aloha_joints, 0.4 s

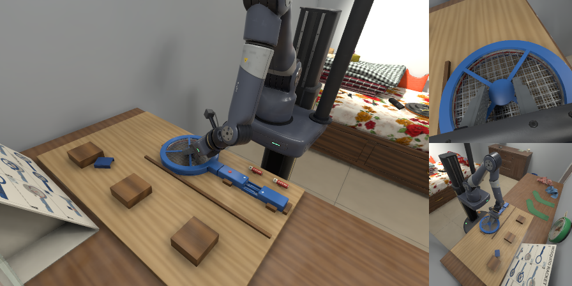R joints -9 52 111 -71 54 -21, 401 -121 52, 3 -77 -64, -100 -5 0, 38. Torso joints 502. Camera 854 336 528, -65 -51 -57, -65 76 6
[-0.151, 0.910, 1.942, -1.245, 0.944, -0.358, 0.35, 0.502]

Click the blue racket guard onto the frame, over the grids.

[-0.149, 0.933, 1.935, -1.255, 0.937, -0.342, 0.26, 0.502]
